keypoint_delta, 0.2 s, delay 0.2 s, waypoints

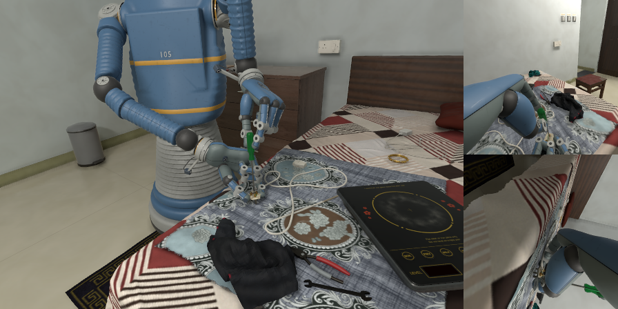R 42 494 761, 40 40 -83, 87 10 48, 20, tips 26 42 198, 28 105 201, 11 72 101, -19 69 90. L 47 315 786, -23 89 -40, -60 19 77, 4, tips 26 -54 198, 29 -96 201, 11 -72 101, -19 -69 90. Camera 518, -3 41 91, 100 6 0

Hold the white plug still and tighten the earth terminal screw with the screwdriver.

R500500500492498495509500504t501490500i499512499m500496513r500496515 L519449480521511522512514527t500487496i502512497m500500500r500501501
